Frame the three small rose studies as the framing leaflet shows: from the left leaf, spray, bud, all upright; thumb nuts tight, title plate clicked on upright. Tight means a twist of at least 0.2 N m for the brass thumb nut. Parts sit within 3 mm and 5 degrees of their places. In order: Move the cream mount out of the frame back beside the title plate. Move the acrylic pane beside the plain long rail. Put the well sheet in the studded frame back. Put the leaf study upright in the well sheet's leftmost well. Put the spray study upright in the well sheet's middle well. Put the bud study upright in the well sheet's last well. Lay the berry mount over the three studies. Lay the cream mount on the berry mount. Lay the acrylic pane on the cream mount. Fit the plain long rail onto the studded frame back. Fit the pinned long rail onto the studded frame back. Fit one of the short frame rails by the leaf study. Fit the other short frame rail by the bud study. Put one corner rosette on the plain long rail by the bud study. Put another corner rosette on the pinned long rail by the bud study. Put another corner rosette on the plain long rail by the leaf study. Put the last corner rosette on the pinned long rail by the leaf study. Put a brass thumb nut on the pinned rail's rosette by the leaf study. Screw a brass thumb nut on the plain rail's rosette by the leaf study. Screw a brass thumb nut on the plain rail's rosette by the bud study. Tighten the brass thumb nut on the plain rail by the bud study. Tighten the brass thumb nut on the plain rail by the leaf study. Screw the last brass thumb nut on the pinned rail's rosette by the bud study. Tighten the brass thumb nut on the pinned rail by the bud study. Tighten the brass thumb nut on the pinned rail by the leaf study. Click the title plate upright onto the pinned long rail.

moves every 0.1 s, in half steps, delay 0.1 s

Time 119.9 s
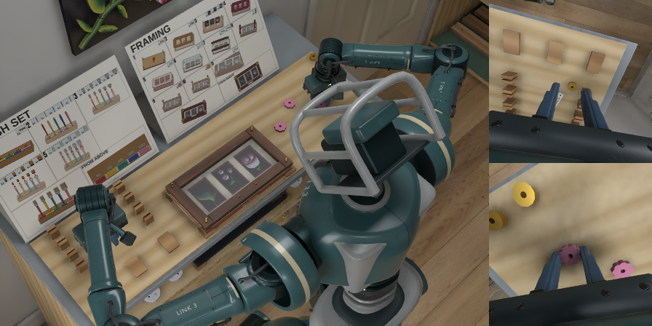C557 R564895561499600499413499450032e637832544 L431871431500600500426500433035e453822359

R485412492500502500500
R471424482500504500500
R445452466501506499500
R421478453501510499500
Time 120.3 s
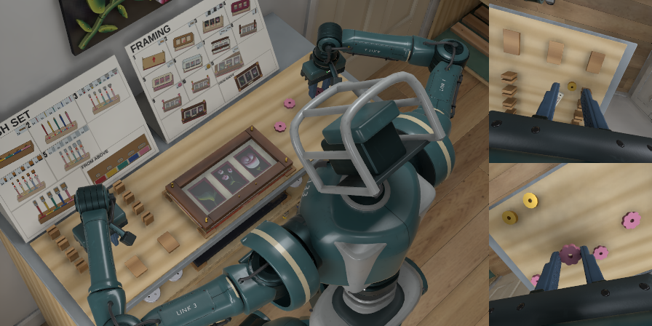C557 R557879557498600500412499453032e632829546 L431871431500600500426500433035e453822359

R410494445500512500500e413504524
R407500445500512500500e412500520
R408502443500512500500e404506513
R408502443500510500500e407508507
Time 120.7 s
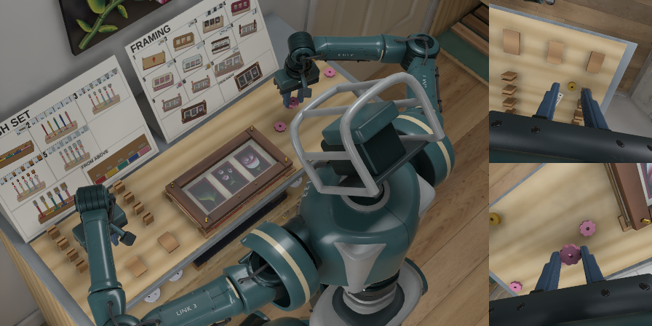C557 R537879545500600500408499461032e612830550 L431871431500600500426500433035e453822359

R410506445499510501500
R413506448501510501500
R424512453501506501500
R440516462
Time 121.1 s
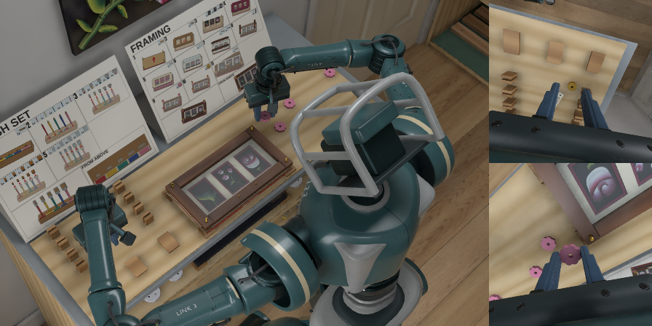C557 R519880534500600500406500467032e592832549 L430871431500600500426500433035e453822359

R467514480
R490504493
hold
R500500500
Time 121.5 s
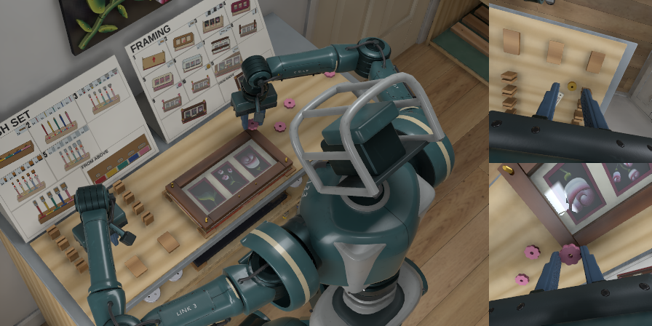C557 R515882531499600500406499467032e588832548 L431871431500600500426500433035e453822359

hold
R499506499
R499510499497498500500
R500512500
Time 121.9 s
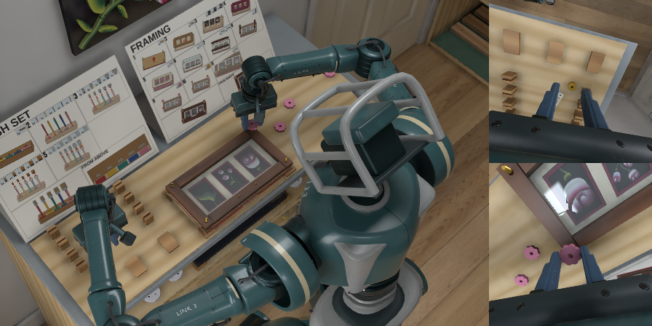C557 R515883531499600499406499466032e588833548 L431871431500600500426500433035e453822359

R500512500
hold
R500502500
hold
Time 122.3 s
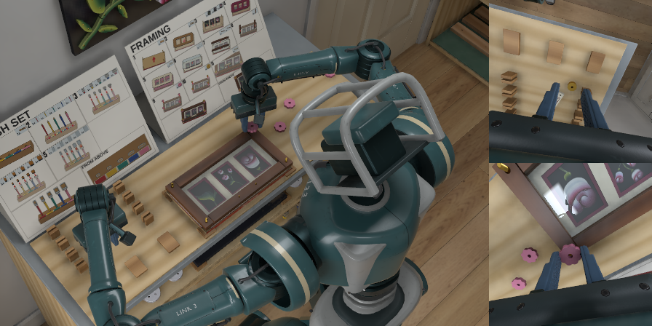C557 R515885531499600499406499466032e588834548 L431871431500600500426500433035e453822359

hold
R500506500
R500514500
R500514500
R500510500
hold
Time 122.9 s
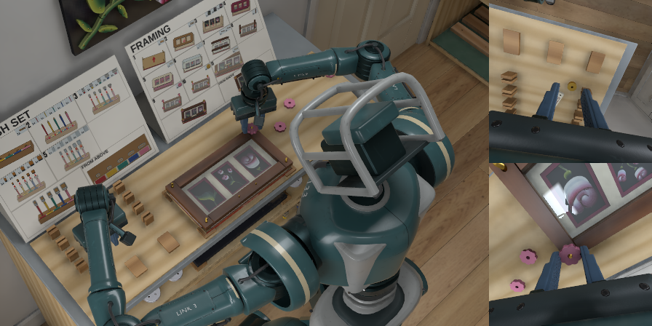C557 R515887531499600499406499466032e588835548 L431871431500600500426500433035e453822359

hold
hold
R500500500500500500510
hold
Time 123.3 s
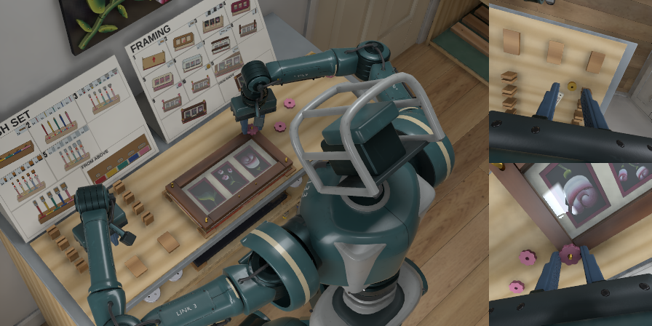C557 R515887531499600499406499466033e588835548 L431871431500600500426500433035e453822359

hold
hold
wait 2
R506482505500500500504
R513452515500504500500
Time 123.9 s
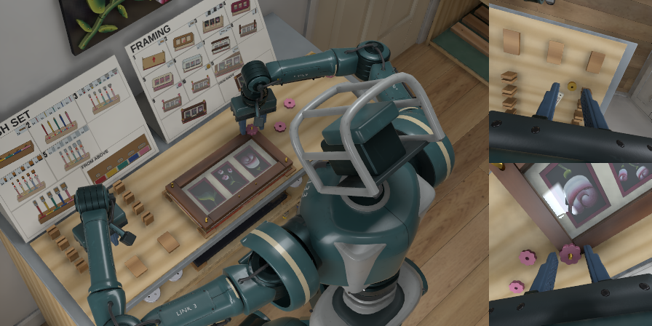C557 R515887531499600499406499466042e588834548 L431871431500600500426500433035e453822359

R533446535500508500500
R557470560500514500500
R573492574500518500500
R576500580500518500500
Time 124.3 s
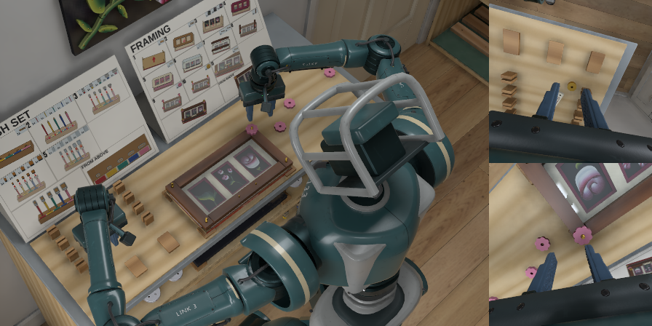C557 R524879540499600499404498473046e601831550 L431871431500600500426500433035e453822359

R576500580500518497500
R576502580500520497500
R577502581500520500500
R579500580500518500500
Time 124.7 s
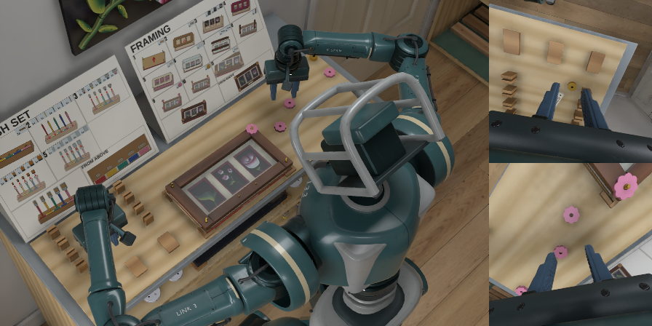C557 R540879558499600499401499487046e617830550 L430871431500600500426500433035e453822359

R576498580500518500500
R576500580500518500500
R576502580501520499500
R576500580501520499500
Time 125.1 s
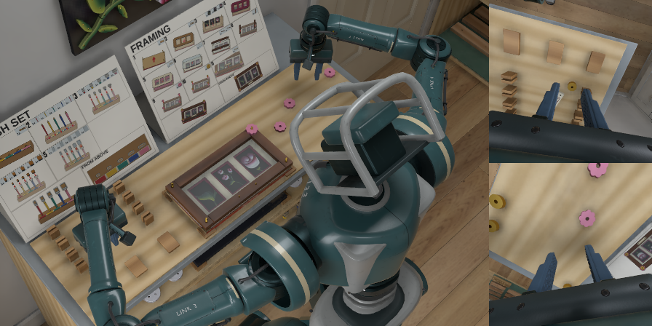C557 R557879575499600499400499501046e628829547 L431871431500600500426500433035e453822359

R570508575500518500500
R563524565500514500500
R543546545501510499500e508504497
R519562520e500506500
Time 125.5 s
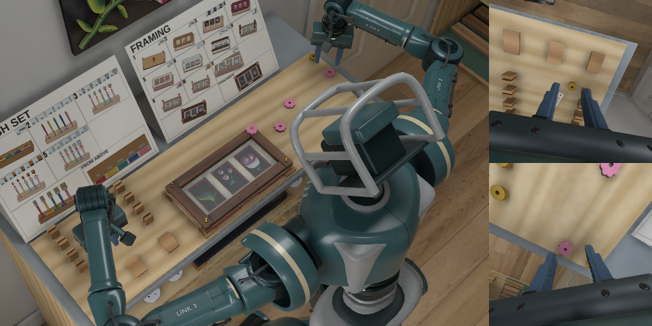C557 R571882590499600499401499513046e632829546 L431871431500600500426500433035e453822359

R504554504e497512500
R500528500500500500500
hold
hold
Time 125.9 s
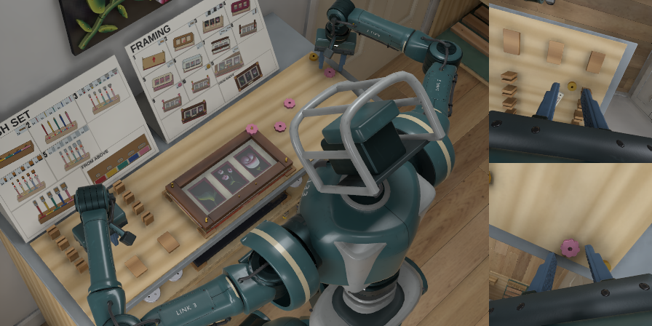C557 R573891592499600499401499514046e632831546 L431871431500600500426500433035e453821359

hold
hold
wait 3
R500518500
R501534501
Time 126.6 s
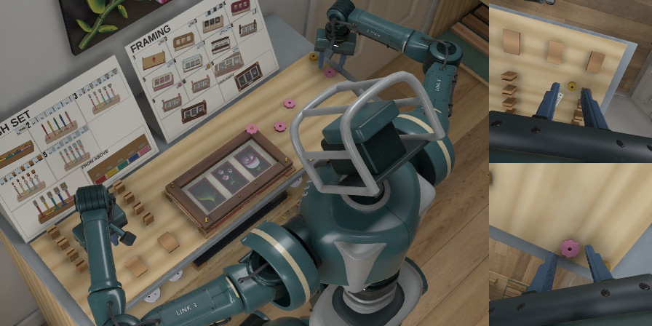C557 R573892591499600499401499514046e632831546 L431871431500600500426500433035e453821359

R501534501
R500520500
hold
R500504500
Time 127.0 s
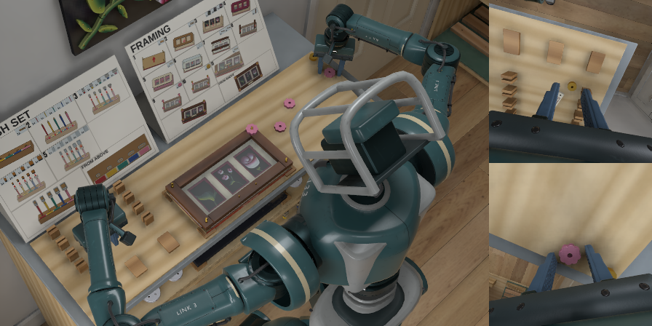C557 R573897591499600499401499514046e631833546 L431871431500600500426500433035e453821359

R500502500500502500473
hold
hold
hold
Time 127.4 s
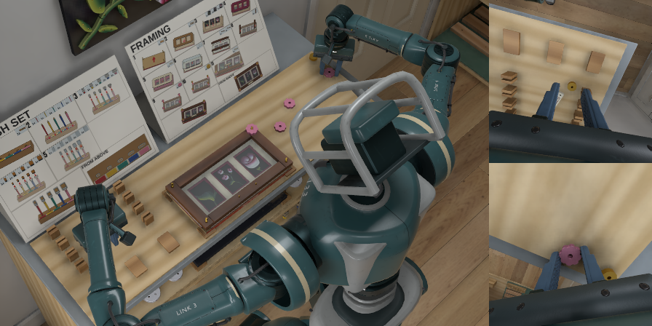C557 R573897591499600499401499515032e631833546 L431871431500600500426500433035e453821359

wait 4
R501502501
hold
hold
hold
R501464501
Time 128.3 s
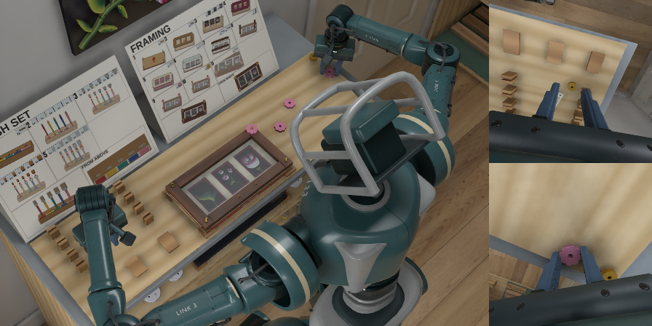C557 R573897592499600499401499515031e631833546 L431871431500600500426500433035e453821359

R500428497
R494412483
R486424465500502500500
R474450439500508500500
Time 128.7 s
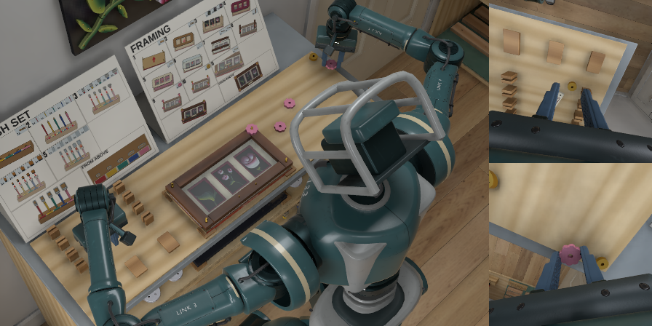C557 R572883589499600499401499515032e633829545 L431871431500600500426500433035e453821359

R463478415500510500500
R460494404500512500500
R460500401499512499500
R460504399497512500500e494498503
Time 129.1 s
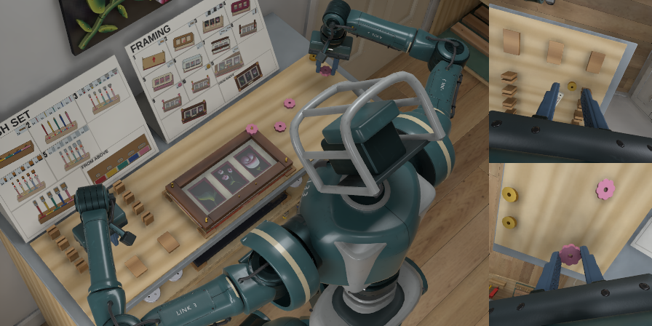C557 R565878571499600500403499523031e634829545 L431871431500600500426500433035e453821359

R458504400499512501500
R458502400499510501500
R458502400499510501500
R458502400500512500500
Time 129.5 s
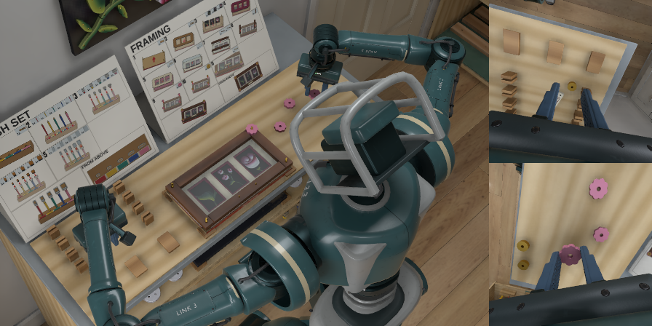C557 R556879550499600500405499531031e630829547 L431871431500600500426500433035e453822359

R458500400499512499500
R458500400497512500500
R459502403499512501500
R459504403499510501500e424506509
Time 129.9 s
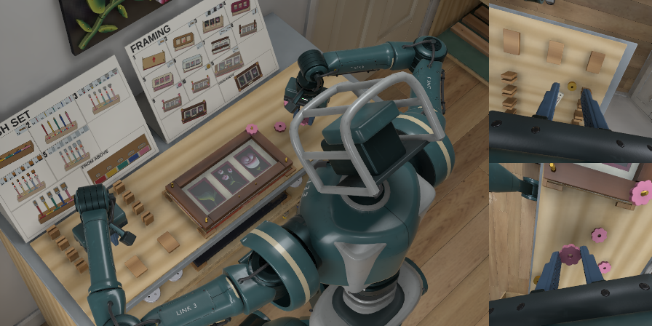C557 R547879528499600499408499539031e617832549 L431871431500600500426500433035e453822359

R460506404500510500500
R465510417
R473516435
R485512462
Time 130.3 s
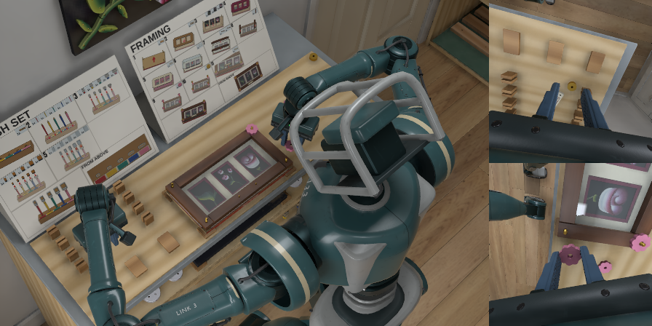C557 R539881509499600500410500544031e600834550 L430871431500600500426500433035e453822359

R495506487499500501500
hold
hold
hold
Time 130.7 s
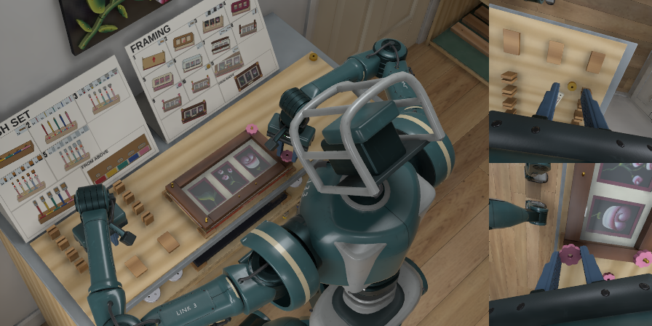C557 R537882506499600499410499544031e599835549 L431871431500600500426500433035e453822359

hold
R500504500
R499508499497502500500
R499512499
R500512500
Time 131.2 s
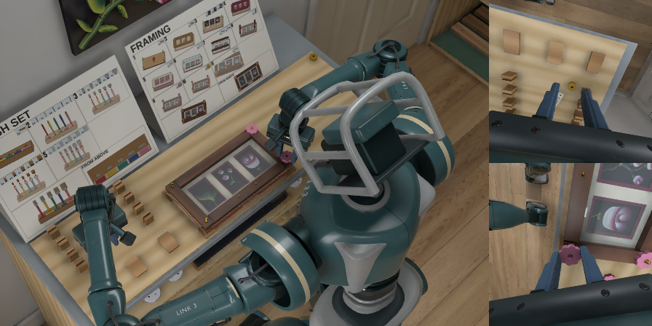C557 R537884506499600498411500545031e599836549 L431871431500600500426500433035e453822359

hold
hold
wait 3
R497498500
hold
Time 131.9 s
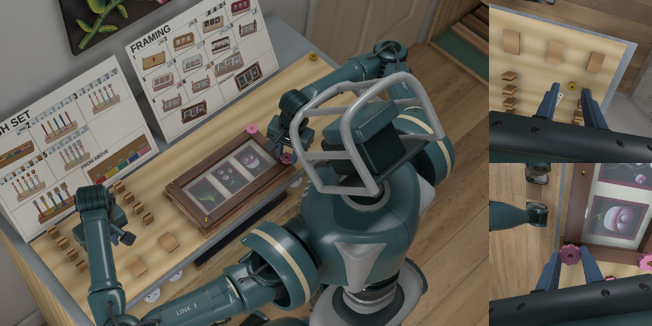C557 R537884506499600498411500545031e599836549 L431871431500600500426500433035e453822359

hold
hold
R500508500
R501514499
R501514499
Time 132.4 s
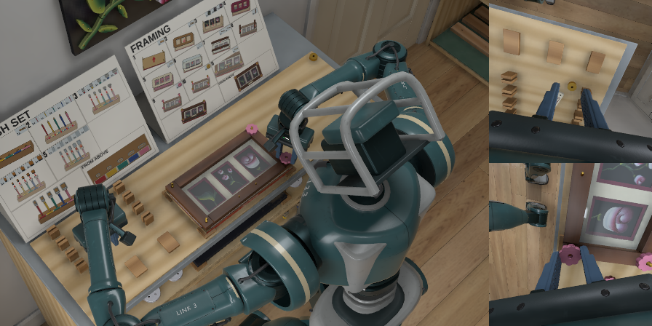C557 R537885506499600498411500545031e599837549 L431871431500600500426500433035e453822359

R500510500
hold
hold
hold
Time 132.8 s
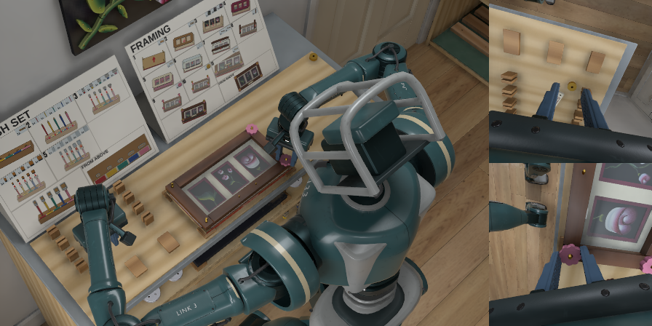C557 R537887506499600498411500545031e599837549 L431871431500600500426500433035e453822359

R501502501
R503500503
hold
R499500499
R497500497
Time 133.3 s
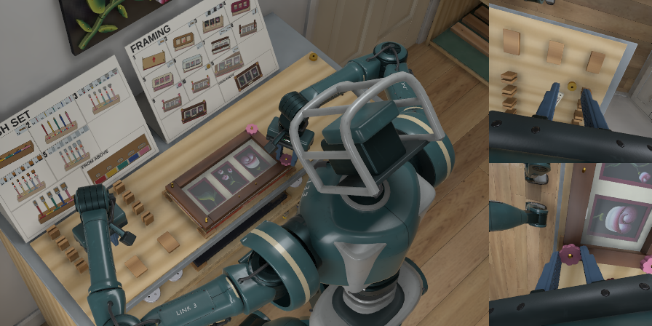C557 R537887506499600498411500545031e600837549 L431871431500600500426500433035e453822359

R497500497
R500500497
R503500497
R501500499
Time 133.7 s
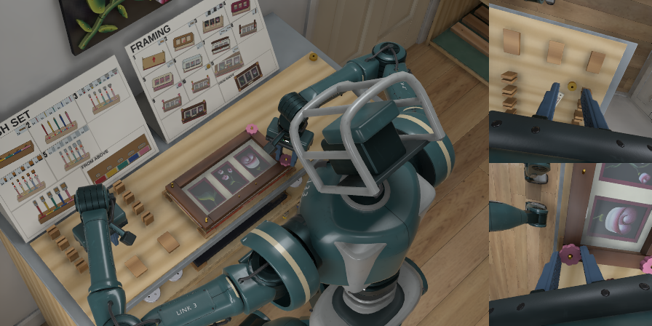C557 R537887506499600498411500545031e599837549 L431871431500600500426500433035e453822359

R499500501
R497500503
R497500503
hold
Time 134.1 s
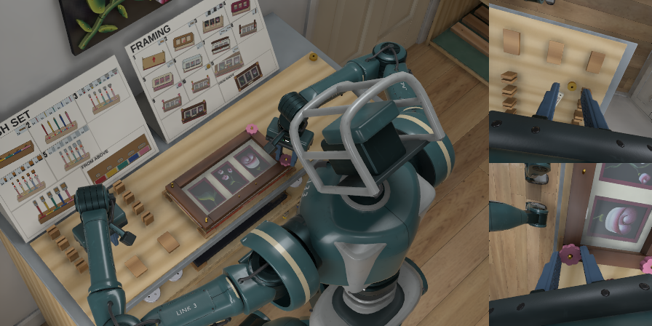C557 R537887506499600498411500545031e599837549 L431871431500600500426500433035e453822359

R500502500
hold
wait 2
R500500500500500500510
hold
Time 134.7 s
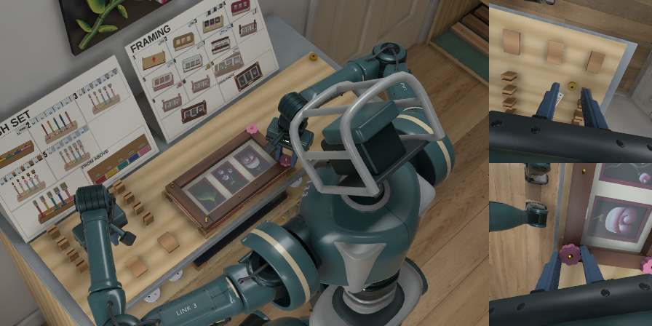C557 R537887506499600498411500545031e599837549 L431871431500600500426500433035e453822359

hold
hold
hold
hold
R499482507500500500505
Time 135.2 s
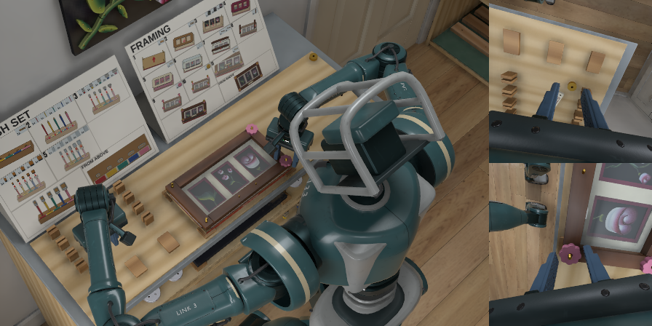C557 R537887506499600498411500545041e599837549 L431871431500600500426500433035e453822359

R499452518
R498446547501500499500
R495470580
R494492602501498499500
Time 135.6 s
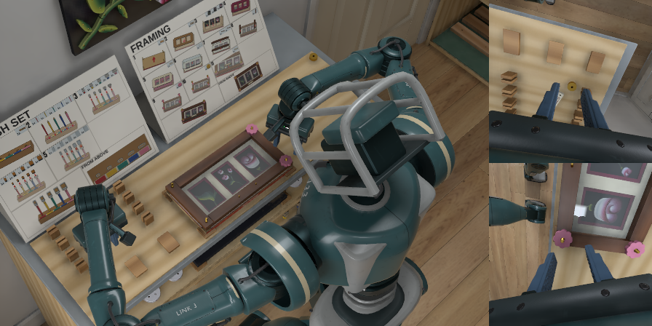C557 R536878516499600498411500545046e603832550 L431871431500600500426500433035e453822359

R492502609
R492510601
R494526587
R497544560503498500500
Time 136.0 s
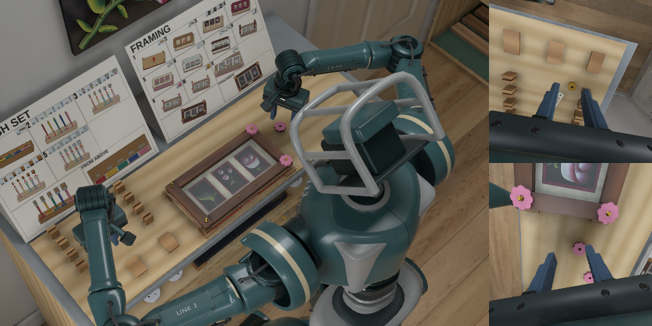C557 R535881537499600498410500544046e609832550 L431871431500600500426500433035e453822359

R499562528
R499554507
R499528499500500500500
hold
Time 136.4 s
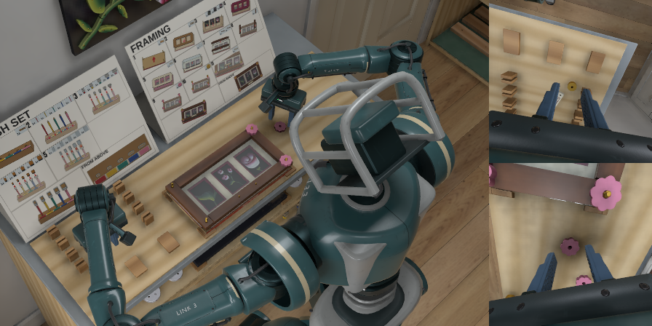C557 R535891541500600499410500543046e609836549 L431871431500600500426500433035e453822359

hold
hold
R501518501
R501536501
R503534500
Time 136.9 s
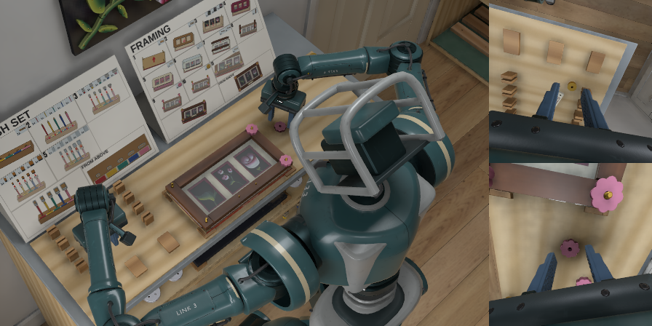C557 R535893541500600499410500544046e609838549 L431871431500600500426500433035e453822359

R500520500
R500508500
hold
hold
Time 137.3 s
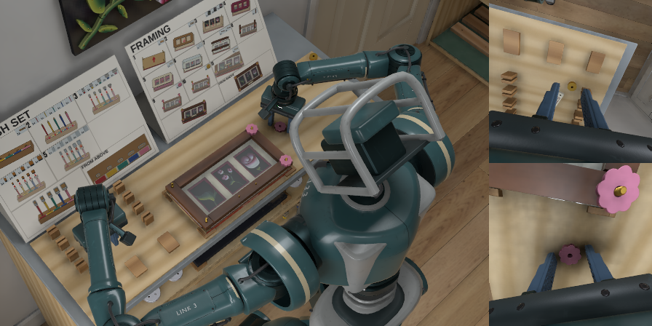C557 R535897541500600499410500544046e609839549 L431871431500600500426500433035e453822359

R500500500500500500473
hold
hold
hold
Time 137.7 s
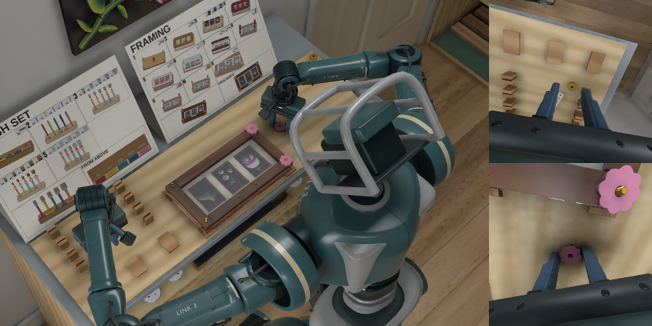C557 R535897541500600499410500544032e609839549 L431871431500600500426500433035e453822359

hold
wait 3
R500464500
R499428499
R488414492
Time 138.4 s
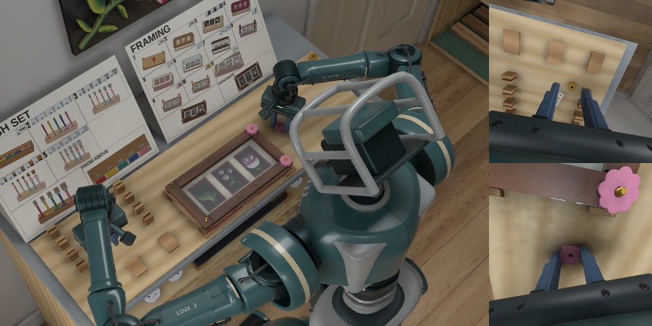C557 R535892541499600499410500544031e609836549 L431871431500600500426500433035e453822359

R473424479e468468506
R449450461e441478503
R428478445e416488497
R418494436e405498489
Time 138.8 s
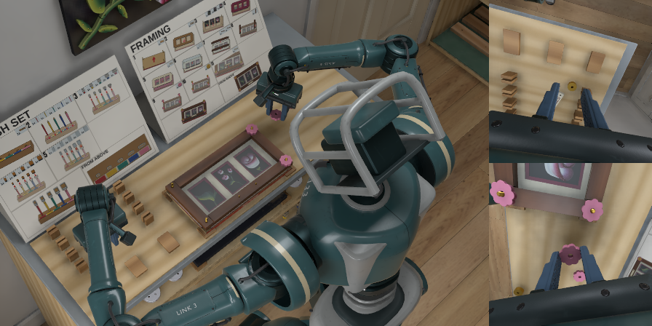C557 R527879535500600499410500543031e597831550 L431871431500600500426500433035e453822359

R416498435501500501500
R418500436
R418502436
R416502435
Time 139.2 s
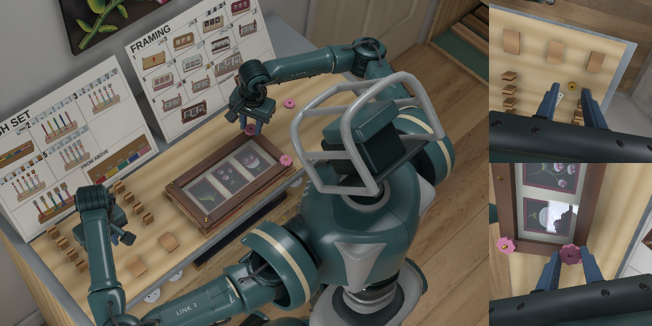C557 R509878521500600499410500544031e577831545 L431871431500600500426500433035e453822359

R418502433
R419500434
R418500436
R416502435
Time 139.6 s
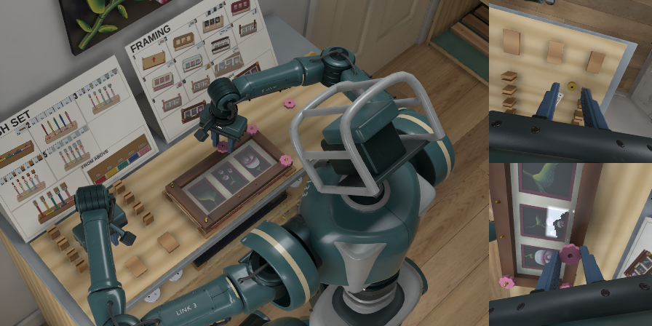C557 R491879507500600499410501544031e558831534 L431871431500600500426500433035e453822359

R416502435
R418502436
R421504439
R431510445
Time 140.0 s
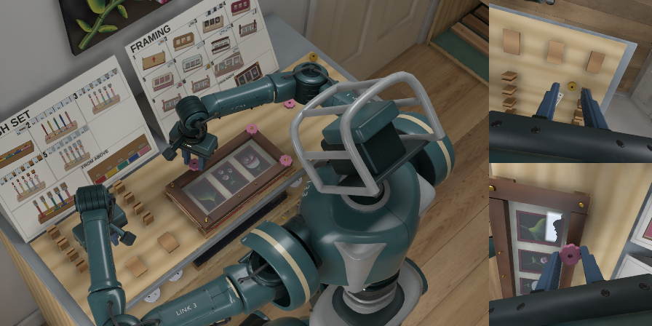C557 R474879493501600499410501544031e542829517 L431871431500600500426500433035e453822359

R444516457
R469512477
R490506493
hold
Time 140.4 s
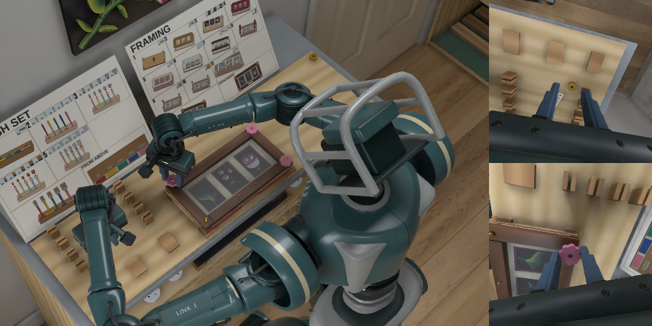C557 R464882485500600499410500544031e536829507 L430871431500600500426500433035e453822359

hold
R500506500
R500510500499500501500
R500512500
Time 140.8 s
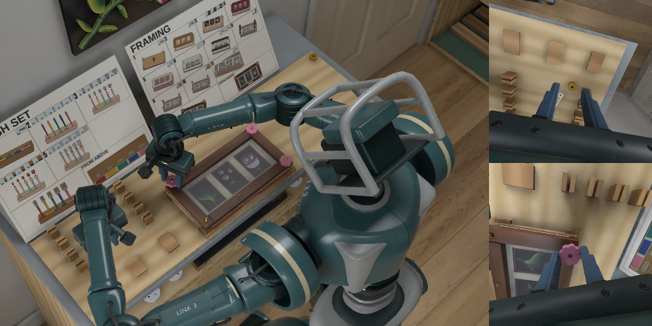C557 R464883485500600499410500543031e536830507 L431871431500600500426500433035e453822359

R500512500
R500508500
hold
hold
